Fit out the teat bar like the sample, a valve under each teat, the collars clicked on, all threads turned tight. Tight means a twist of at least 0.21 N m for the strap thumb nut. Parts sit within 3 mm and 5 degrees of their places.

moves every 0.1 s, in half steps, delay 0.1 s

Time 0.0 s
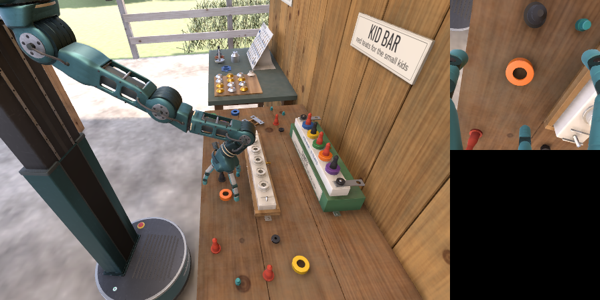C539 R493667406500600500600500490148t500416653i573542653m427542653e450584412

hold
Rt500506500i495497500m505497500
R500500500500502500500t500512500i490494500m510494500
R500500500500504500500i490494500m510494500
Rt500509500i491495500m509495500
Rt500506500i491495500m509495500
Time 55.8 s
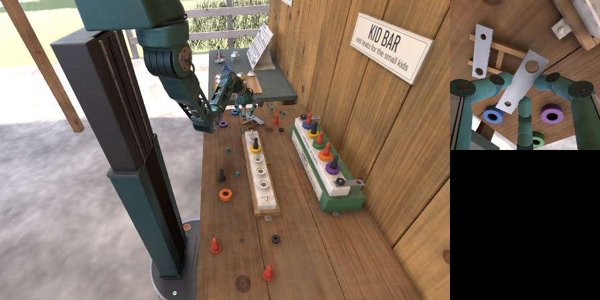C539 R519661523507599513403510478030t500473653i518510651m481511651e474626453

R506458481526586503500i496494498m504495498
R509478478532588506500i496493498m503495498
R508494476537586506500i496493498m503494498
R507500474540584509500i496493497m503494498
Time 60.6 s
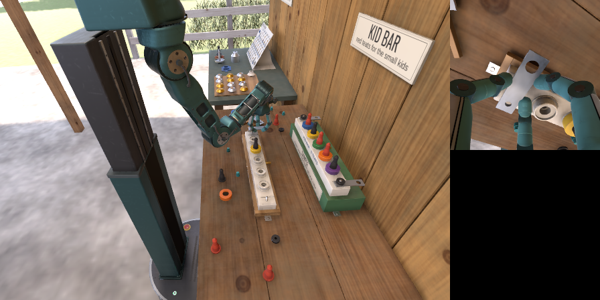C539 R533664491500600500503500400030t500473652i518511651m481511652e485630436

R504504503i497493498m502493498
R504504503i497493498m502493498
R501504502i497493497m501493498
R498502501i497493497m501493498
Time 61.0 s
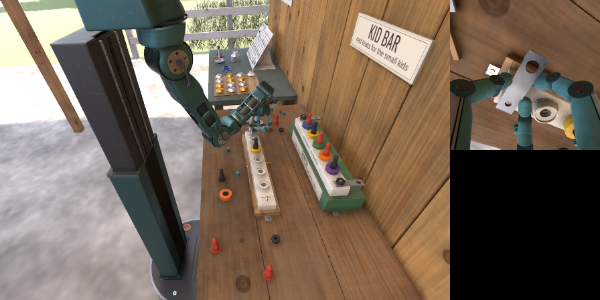C539 R534665492500600500502500400030t500473652i518511651m481511651e485630436

R496502500i497492497m501493498
R496500497i497493498m501493499
R498500496i497493498m501493499
R503502496i497493498m501493499
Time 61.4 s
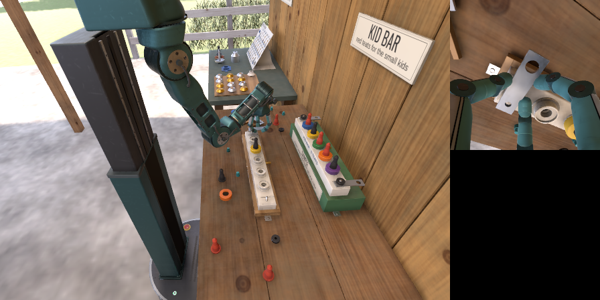C539 R533665491500600500503500400030t500473652i518511651m481511651e485630436

Ri497493498m501493498
R503502501i497493498m501493498
R501504502i497493498m502493498
Ri497493498m502493499
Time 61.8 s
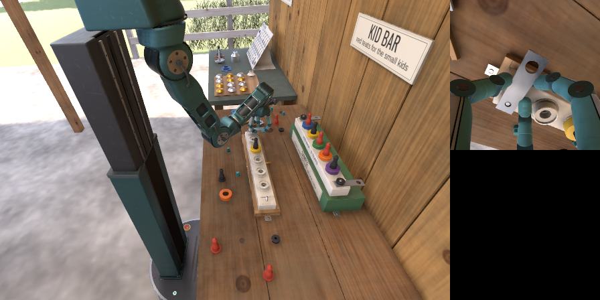C539 R534666491500600500503500400030t500473652i518510651m481511651e485630435

R500500500i497493498m501493499
Ri497493498m501493499
Ri497493498m502493498
R500500500i497493498m502492498
R500508500i497493498m502492498
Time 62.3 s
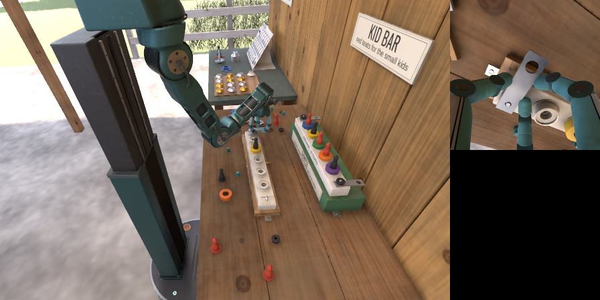C539 R534666491500600500503500400030t500473652i518510651m481511652e485630435

R500516500i497493498m502493498
Ri497493498m501493498
Ri497493498m501493498
Ri497493497m501493498
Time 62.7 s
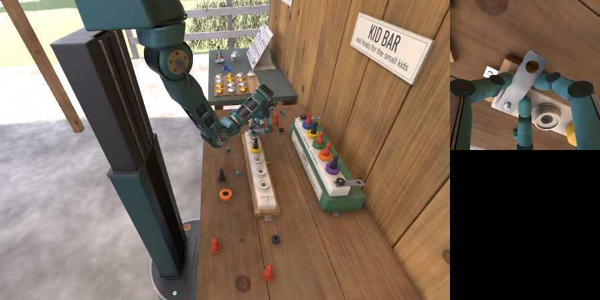C539 R534668491500600500503500400030t500473652i518511651m481511651e484630435

Ri497493497m501493498
R500500500t500509497i498495498m501495499
Rt500503499i499498500m500498500
Rt500499500i501500500m499500500
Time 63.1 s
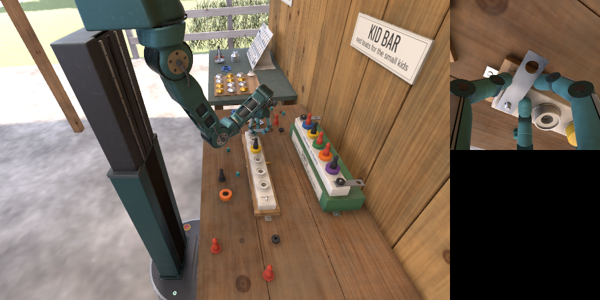C539 R534668491500600500503500400030t500473653i518511651m481511651e484630435

Rt500499500i501501500m499501500
Rt500499500i502501500m498501500
Rt500498499i503502500m497502500
Rt500495499i507504500m493504500
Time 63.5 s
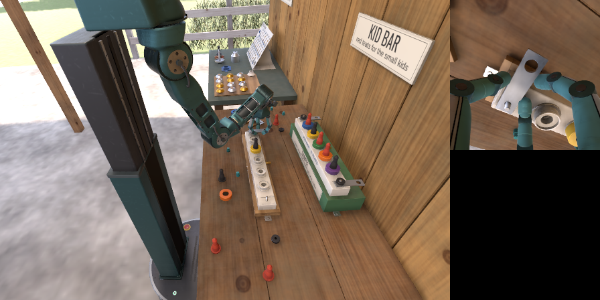C539 R534668491500600500503500400034t500471653i520511651m480512651e484630435

Rt500490500i512507501m489507501
Rt500493500i511506501m490506501
hold
Ri504502500
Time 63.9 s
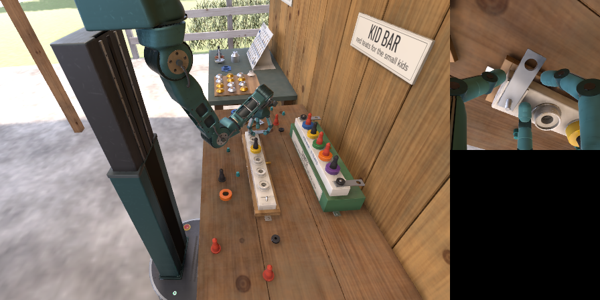C539 R534668491500600500503500400055t500462652i530518652m469518652e484630435

Ri502501500m498501500
hold
hold
R500500500500498500500
hold
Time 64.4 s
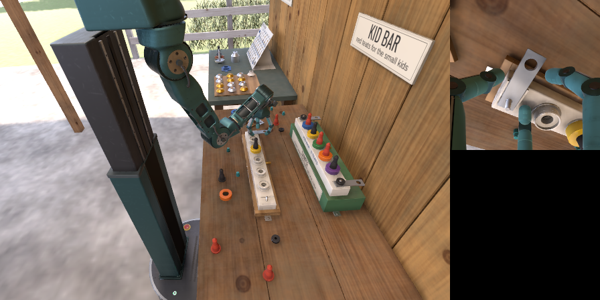C539 R534668491500600500503500400059t500462652i533519652m467519652e484630435

R502500499500498500500
hold
R500500500500502500500
hold
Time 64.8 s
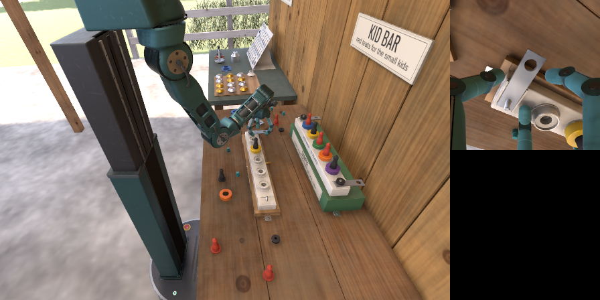C539 R534668491500600500503500400059t500462652i533519652m467519652e484630435

hold
hold
R500486500t500502500i497498500m502499500
R500472500t500507499i490494498m509495498
R496462497t500503499i496498499m504498499
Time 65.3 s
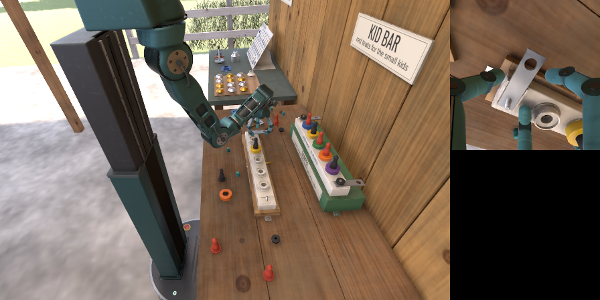C539 R534666491500600500503500400057t500463652i532518652m468519652e485630436

R488462495500502500500t500499500i502501500m499501500
R472474489500508500500t500496501
R454490480498512501500m496502501
R434498470498516501500
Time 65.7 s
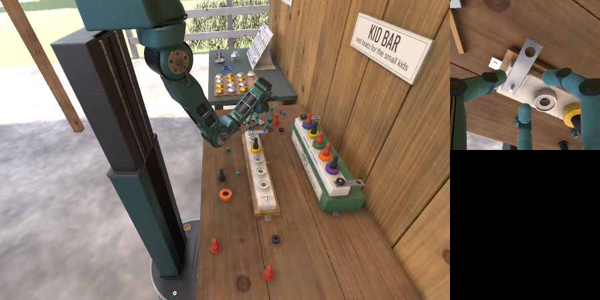C539 R530660489500600500499500400056t500463652i531518652m469518652e481631434

R420500464500520500500
R413500460500524500500
R412502461501524502500
R417506463501522502500
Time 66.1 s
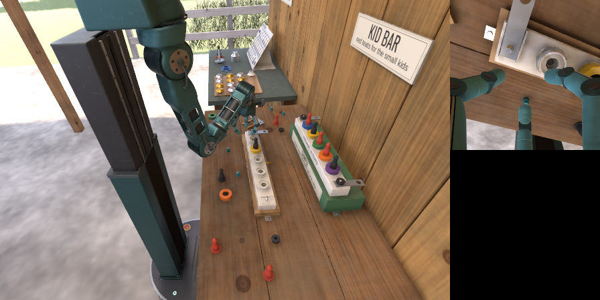C539 R512660481501600500483500401057t500463653i532518652m468519652e466636423

R422512465498520501500
R439526472498516501500
R459538480500510500500
R479536490500506500500
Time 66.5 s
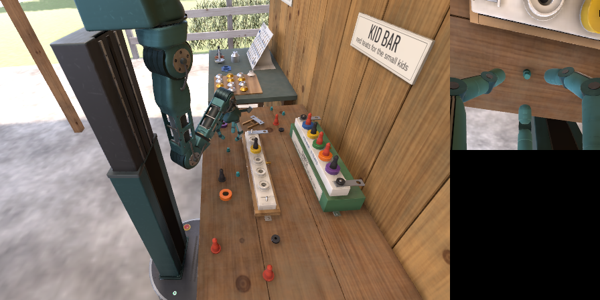C539 R497664474500600500470500405057t500463653i532518652m468519652e454636410

R492528497
R498516501
hold
hold
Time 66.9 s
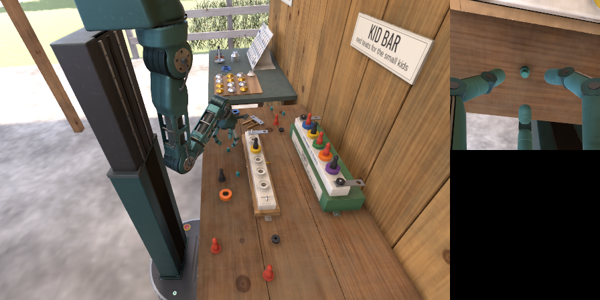C539 R495669474500600500468500405057t500463653i532518652m468519652e453636407

hold
R502520499t500505500i497498500m504498500
R502542499
R502548499t500505500i496498500
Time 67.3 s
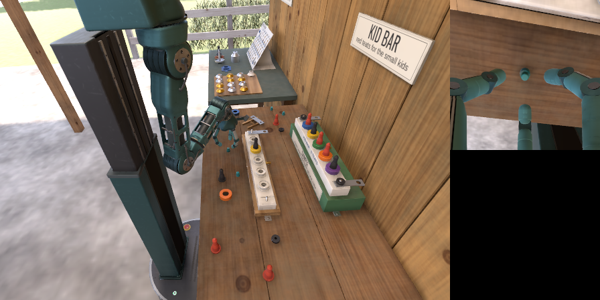C539 R495674474500600500468500405052t500466653i530517652m470517652e452635406

R500540500t500505500i497498500m504498500
R500522500t500505500i497498500m504498500
Rt500505500i497498500
R500500500500498500500t500505500i497498500m504498500
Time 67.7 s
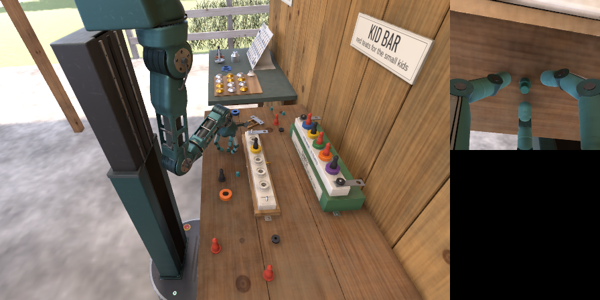C539 R495679474500600500468500405042t500472652i527515652m474515652e451635405

R500500500500496500500t500505500i497498500m504498500
R500500500500500500500t500505500i497498500
Rt500505500i497498500m504498500
Rt500505500i497498500m504498500
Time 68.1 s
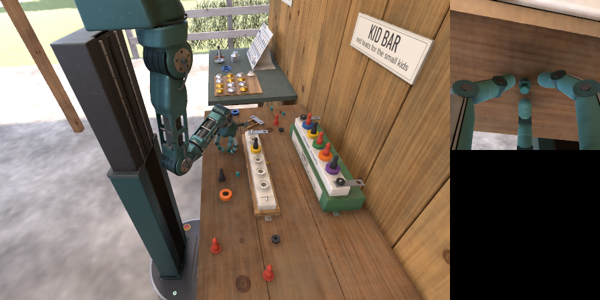C539 R495679474500600500468500405033t500478652i523513652m478513652e451635405

R500500500500498500500t500505500i497498500
Rt500505500i497498500m504498500
R500500500500502500500t500505500i497498500m504498500
R500500500500502500500t500505500i497498500
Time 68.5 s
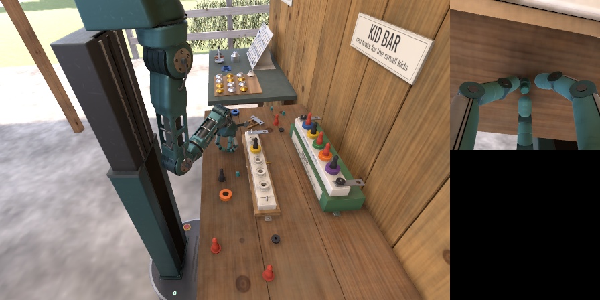C539 R495679474500600500468500405023t500484653i520511652m482510652e451635405

R500500500500498500500t500505500i497498500m504498500
Rt500505500i497498500m504498500
R500500500500502500500t500505500i497498500m504498500
R500500500500502500500t500505500i497498500m504498500
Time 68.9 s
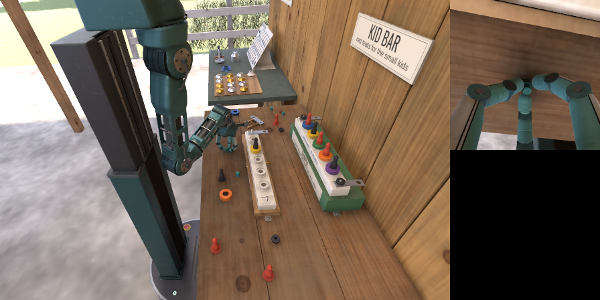C539 R495679474500600500469500405013t500490653i516509652m486508652e451635405

R500498500500498500500t500505500i497498500m504498500
Rt500504500i496498500m504498500
R500498500500502500500t500501500i499499500m504497500
R500486500t500504497i496497497m505497497
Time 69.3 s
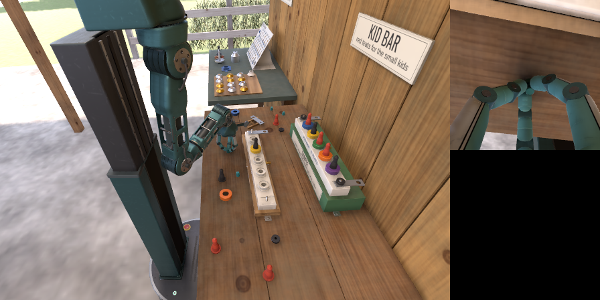C539 R495679474500600500469500405007t500494653i514508653m489507653e451635405

R500470500t500508495i491495495m510495494
R504446496t500511493i486492492m513492491
R508426489500502500500
R517424471t500509495
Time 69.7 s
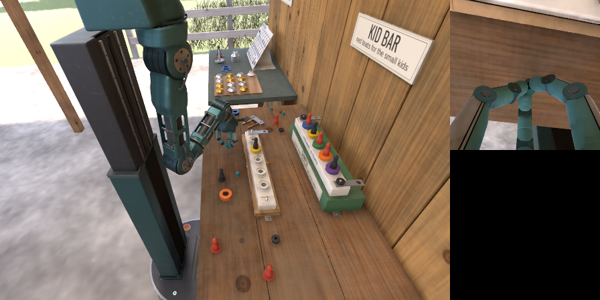C539 R496668473500600500468500405004t500496651i513508652m490506652e453636408

R530436452500504500500
R541460435498506501500
R550484422498506501500
R554496415500506500500
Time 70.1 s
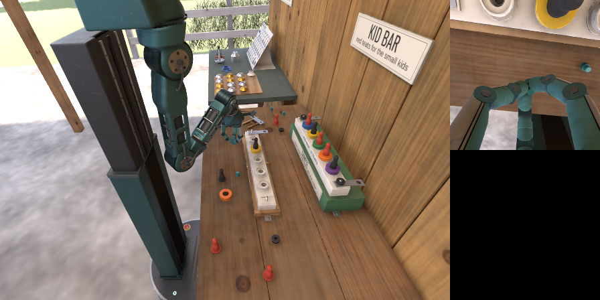C539 R504658459500600500464500407004t500496651i513508652m490506652e452636411

R554500415500506500500
R554502415498506501500
R554502415497506499500
R554500415497508499500
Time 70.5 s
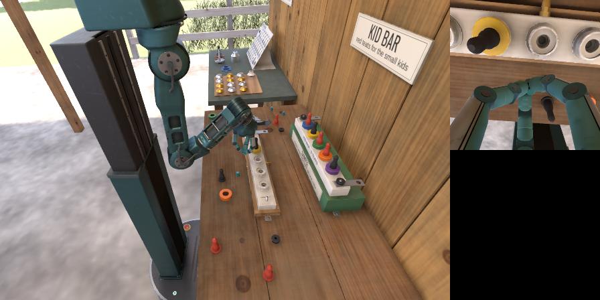C539 R516658440500600501460501408004t500496651i513508652m490506652e454636415

R552500416
R545500429498506501500
R535500445
R523500464499502498500
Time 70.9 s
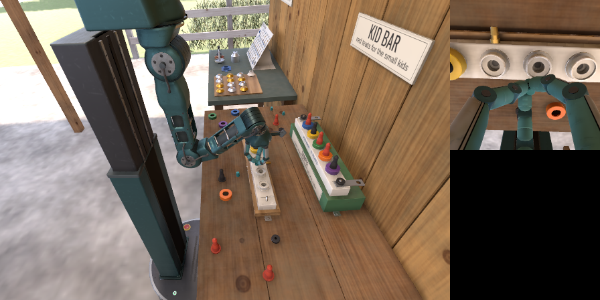C539 R526658424499600501456500410004t500496651i513508652m490506652e463636415

R510504484499502498500
R504510496
R500516500
Rt500508496m513493492
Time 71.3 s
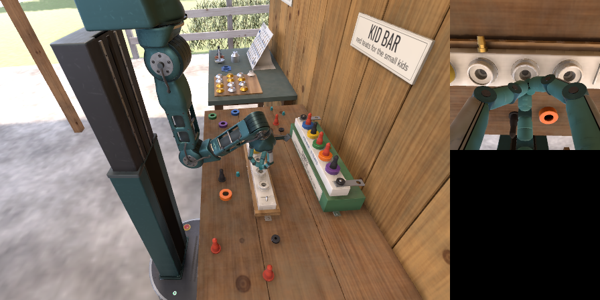C539 R528660422500600500455500410004t500496651i513508652m490506652e463636415

R500504500
hold
hold
R503496505
R504492512m514493492
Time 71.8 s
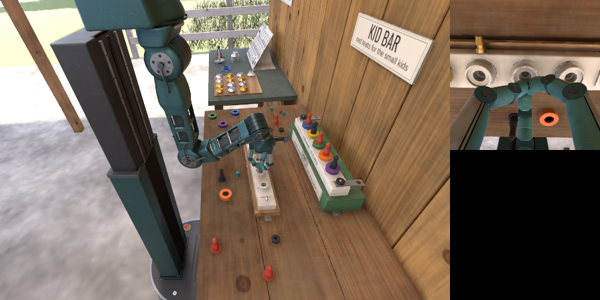C539 R528661422500600500455500410004t500496652i513508652m490506652e463636415

R504498509m514493492
R502504504m514493492
R500504500t500507496m514494492
R500502500m514494491
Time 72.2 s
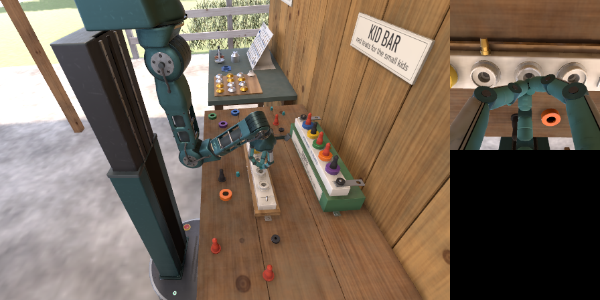C539 R528660424500600500455500411004t500496652i513508652m490506652e464636415

Rm514494491
Rm514494491
R500502500m514494491
R500512500m514494492
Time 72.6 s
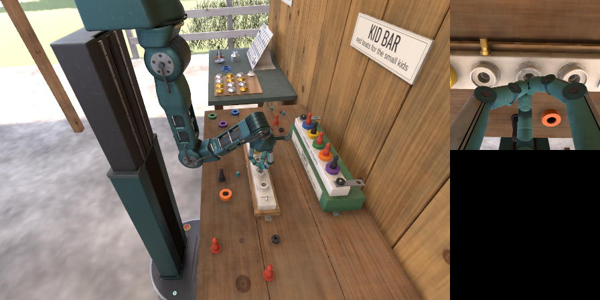C539 R528661424500600500455500410004t500496651i513508652m490506652e464636415

R500522500m514494492
R500522500m514494492
R497518499m514494492
R500512500m514494492
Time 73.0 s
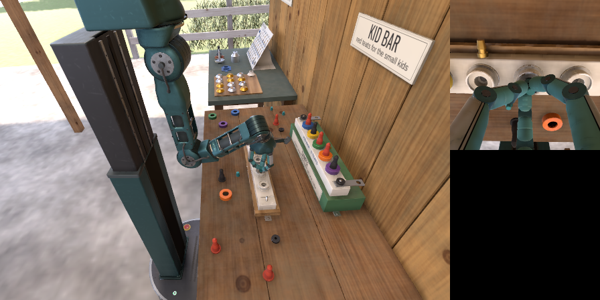C539 R528665424500600500455500410004t500496651i513508652m490506652e461636415

R500508500m514494492
R500504500m514494492
Rm514494492
Ri487493493m514494492
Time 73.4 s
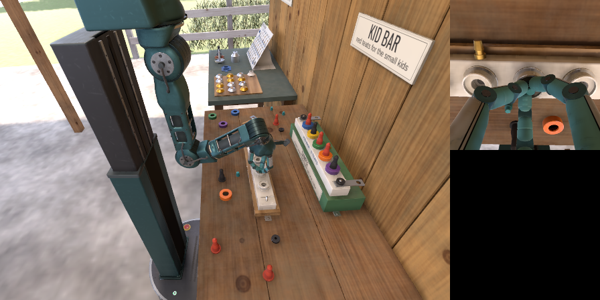C539 R528666424500600500455500410004t500496651i513508652m490506652e461636416

Rm514494492
Rt500505498i490495495m511495494
Rt500502499i496498498m504498498
Rt500499500i501500500m499500500
Rt500499500i501501500m499501500
Rt500498500i502501500m498501500
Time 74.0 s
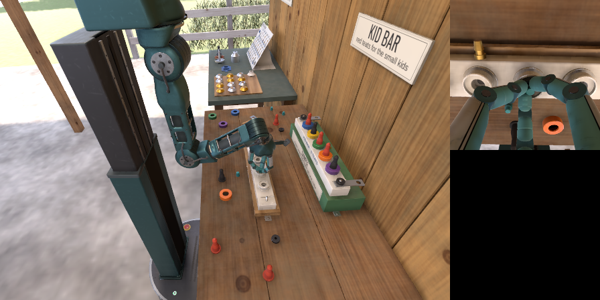C539 R528666424500600500455500410006t500494652i514508652m489506652e461636415

Rt500498500i502501500m498501500
Rt500492500i506503500m494503500
Rt500481500i512507501m487507501
Rt500472500i520511501m480511501
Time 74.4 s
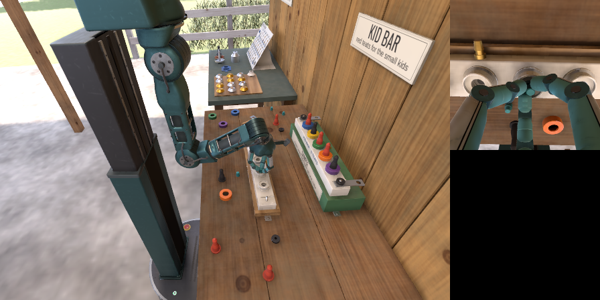C539 R528666424500600500455500410011t500492651i516509651m487507651e461636415

Rt500467500i524514501m476514501
Rt500483501i523513501m477513501
Rt500498501i507504501m492504501
Rt500506502i495497501m505497501
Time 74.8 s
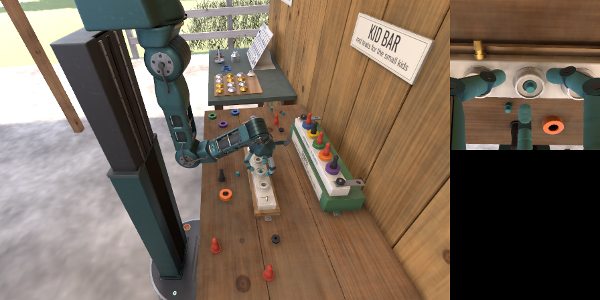C539 R528666424500600500455500410067t500461651i539523652m464521652e461636416

Ri490494501
Rt500503500i491495500m507496500
Ri494496500
hold
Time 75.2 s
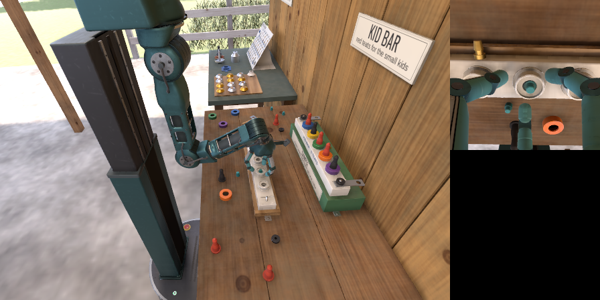C539 R528666424500600500455500410051t500467653i531518653m471517653e461636416

R500500500500498500500
hold
hold
R500498500500502500500
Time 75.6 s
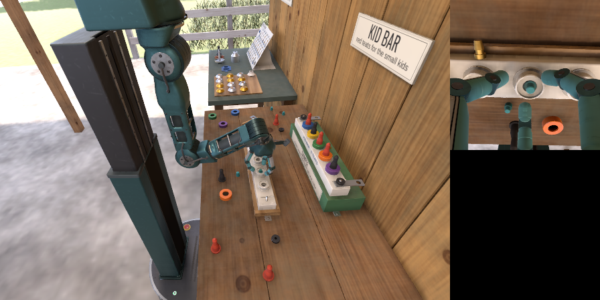C539 R528666424500600500456500410048t500468652i528516653m471517653e461636415

R500486500
R500472500
R502462499500502500500
R504460496500504500500
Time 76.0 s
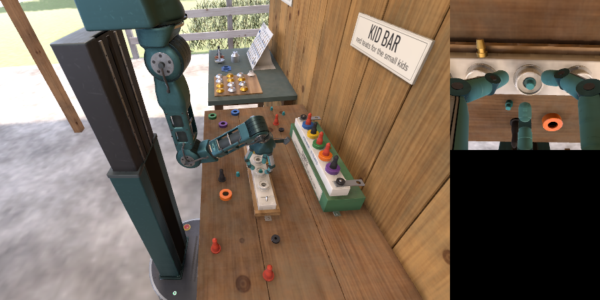C539 R528662424500600500455500411048t500468652i528516653m471517653e463636415

R511474486500510500500
R520492477501518502500
R528498471501526502500
R531500464500532500500
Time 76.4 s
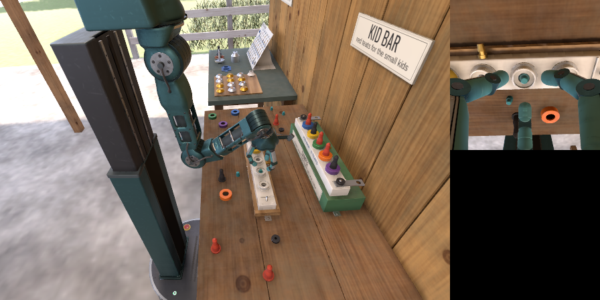C539 R531657420500600501446500416048t500468652i528516653m471517653e468636414

R532502462497534499500
R534500461497534499500
R534500461500534500500
R533500459500534500500
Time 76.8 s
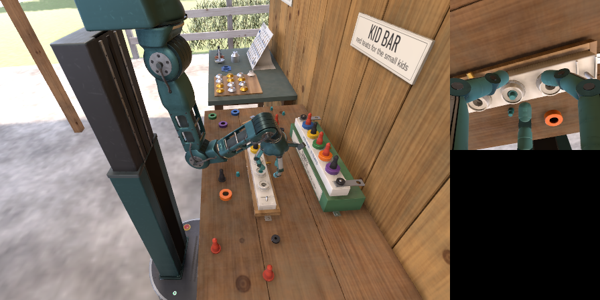C539 R539658412500600500426500432048t500468652i528516653m471517653e472635412

R534500461499534498500
R534500461499532498500
R531498464500530500500
R527498469500526500500
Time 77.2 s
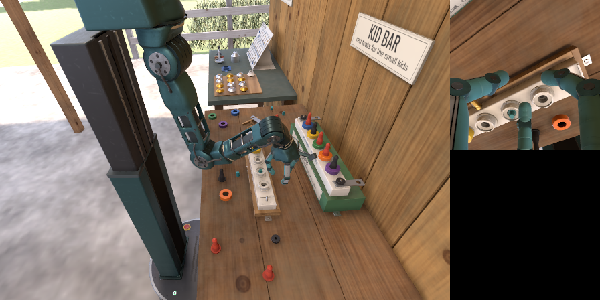C539 R546658403500600501412500453048t500468652i528516653m471516653e477634410

R519500480497518499500
R510500488497512499500
R504500496
hold
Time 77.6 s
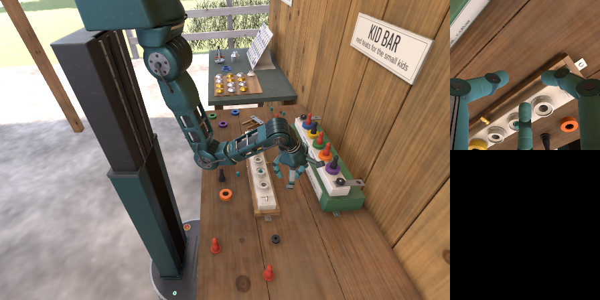C539 R550657399500600500406500465048t500468652i528516653m471516653e479633409

R500500500500500500500
hold
B500500499
B500500493
B500500482
